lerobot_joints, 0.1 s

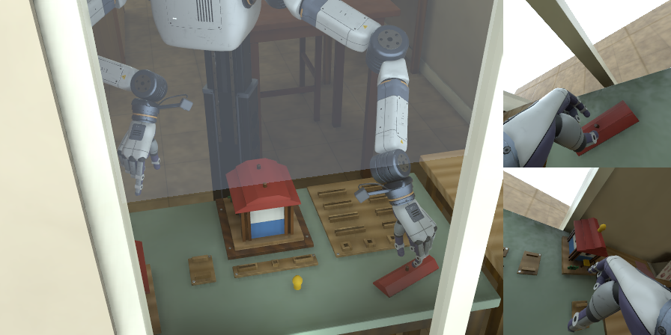R joints 78 16 -97 97 39 -78 90, 558 25 200, 0 0 -100, 100 0 0, 66, tips 15 -9 124, 15 100 125, 6 43 74, -10 40 66, -21 39 59. L joints 38 67 -65 63 44 -39 70, 515 659 55, 0 -1 -100, -63 -77 1, 17, tips 15 -25 125, 15 -69 125, 6 -44 75, -10 -40 66, -22 -39 60. Torso joints 831. Base. Camera 1617 663 1066, -77 -27 -57, -30 95 -4
{"right_j1.pos": 77.7, "right_j2.pos": 16.1, "right_j3.pos": -97.3, "right_j4.pos": 97.0, "right_j5.pos": 39.3, "right_j6.pos": -78.4, "right_j7.pos": 89.6, "right_grip.pos": 68, "right_thumb_x.pos": 15.1, "right_thumb_y.pos": -8.8, "right_thumb_z.pos": 124.1, "right_index_x.pos": 15.3, "right_index_y.pos": 100.3, "right_index_z.pos": 125.5, "right_middle_x.pos": 6.4, "right_middle_y.pos": 43.5, "right_middle_z.pos": 73.8, "right_ring_x.pos": -9.6, "right_ring_y.pos": 40.1, "right_ring_z.pos": 65.8, "right_little_x.pos": -21.3, "right_little_y.pos": 39.4, "right_little_z.pos": 59.4, "left_j1.pos": 37.5, "left_j2.pos": 67.4, "left_j3.pos": -64.8, "left_j4.pos": 62.6, "left_j5.pos": 44.3, "left_j6.pos": -38.7, "left_j7.pos": 70.1, "left_grip.pos": 17, "left_thumb_x.pos": 15.2, "left_thumb_y.pos": -24.5, "left_thumb_z.pos": 124.7, "left_index_x.pos": 15.4, "left_index_y.pos": -68.6, "left_index_z.pos": 125.0, "left_middle_x.pos": 6.1, "left_middle_y.pos": -43.7, "left_middle_z.pos": 74.5, "left_ring_x.pos": -9.9, "left_ring_y.pos": -40.0, "left_ring_z.pos": 66.5, "left_little_x.pos": -21.6, "left_little_y.pos": -39.2, "left_little_z.pos": 60.0, "t1.pos": 830.8, "forward.pos": 0.0, "left.pos": 0.0, "turn_left.pos": 0.0}

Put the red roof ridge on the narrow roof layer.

{"right_j1.pos": 77.7, "right_j2.pos": 16.1, "right_j3.pos": -97.3, "right_j4.pos": 97.0, "right_j5.pos": 39.3, "right_j6.pos": -78.4, "right_j7.pos": 89.6, "right_grip.pos": 68, "right_thumb_x.pos": 15.1, "right_thumb_y.pos": -8.9, "right_thumb_z.pos": 124.3, "right_index_x.pos": 15.2, "right_index_y.pos": 102.4, "right_index_z.pos": 125.2, "right_middle_x.pos": 6.3, "right_middle_y.pos": 43.5, "right_middle_z.pos": 73.4, "right_ring_x.pos": -9.6, "right_ring_y.pos": 40.1, "right_ring_z.pos": 65.9, "right_little_x.pos": -21.1, "right_little_y.pos": 39.5, "right_little_z.pos": 59.4, "left_j1.pos": 37.4, "left_j2.pos": 66.7, "left_j3.pos": -64.8, "left_j4.pos": 61.3, "left_j5.pos": 44.0, "left_j6.pos": -38.0, "left_j7.pos": 69.9, "left_grip.pos": 18, "left_thumb_x.pos": 15.3, "left_thumb_y.pos": -24.7, "left_thumb_z.pos": 124.3, "left_index_x.pos": 15.1, "left_index_y.pos": -68.7, "left_index_z.pos": 125.4, "left_middle_x.pos": 6.1, "left_middle_y.pos": -43.6, "left_middle_z.pos": 74.8, "left_ring_x.pos": -9.9, "left_ring_y.pos": -40.5, "left_ring_z.pos": 66.2, "left_little_x.pos": -21.4, "left_little_y.pos": -39.3, "left_little_z.pos": 60.0, "t1.pos": 830.8, "forward.pos": 0.0, "left.pos": 0.0, "turn_left.pos": 0.0}
